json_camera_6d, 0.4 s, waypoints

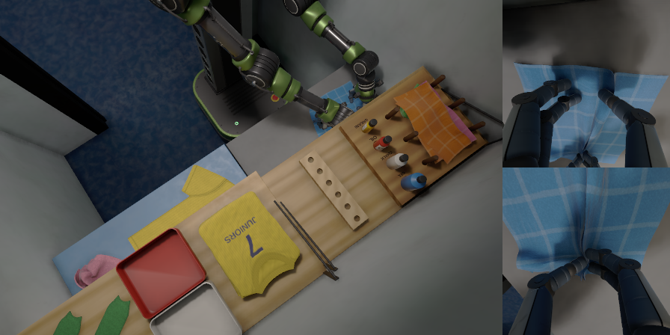R 295 -200 1443, 0 19 98, 42 89 -17, 0, tips 0 -7 141, 12 7 144, -12 8 144. L 450 -279 1455, 0 17 98, 42 89 -16, 31, tips 0 26 146, 12 -30 146, -12 -14 147. Base. Camera 1376, 0 -19 -98
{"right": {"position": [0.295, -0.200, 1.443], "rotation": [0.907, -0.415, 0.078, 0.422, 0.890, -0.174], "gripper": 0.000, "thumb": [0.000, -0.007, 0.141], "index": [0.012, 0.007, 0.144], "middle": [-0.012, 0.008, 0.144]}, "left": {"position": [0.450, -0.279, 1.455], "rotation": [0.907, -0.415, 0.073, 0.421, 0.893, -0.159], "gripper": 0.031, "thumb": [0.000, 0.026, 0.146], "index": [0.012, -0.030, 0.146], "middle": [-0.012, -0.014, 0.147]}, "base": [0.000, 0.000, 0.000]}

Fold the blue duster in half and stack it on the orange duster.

{"right": {"position": [0.295, -0.200, 1.446], "rotation": [0.906, -0.415, 0.080, 0.423, 0.890, -0.173], "gripper": 0.000, "thumb": [0.000, 0.003, 0.136], "index": [0.012, -0.005, 0.140], "middle": [-0.012, -0.001, 0.140]}, "left": {"position": [0.448, -0.280, 1.461], "rotation": [0.907, -0.415, 0.072, 0.421, 0.896, -0.144], "gripper": 0.022, "thumb": [0.000, 0.019, 0.145], "index": [0.012, -0.029, 0.147], "middle": [-0.012, -0.011, 0.146]}, "base": [0.000, 0.000, 0.000]}
